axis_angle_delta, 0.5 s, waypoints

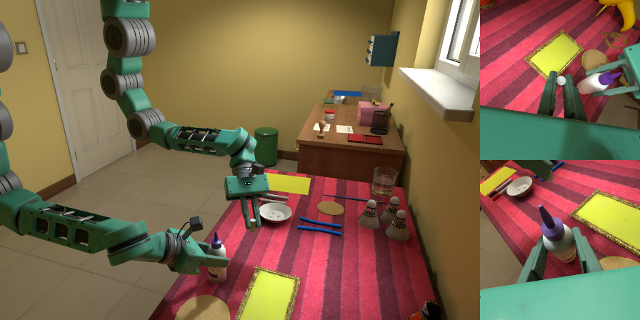R 429 -74 62, 51 68 -53, 80 -61 0, 43. L 494 -15 116, 40 -65 -64, -86 -52 0, 14. Base. Camera 677 -626 573, -31 87 -39, 94 34 0

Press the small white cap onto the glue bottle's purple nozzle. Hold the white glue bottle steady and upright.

right position: 0.0 0.0 0.0; rotation: -0.85 -0.27 -0.45 0.1; gripper: 3.7
left position: -5.5 -6.4 4.8; rotation: 0.00 0.03 -1.00 7.4; gripper: 0.7
base: 0.0 0.0 0.0
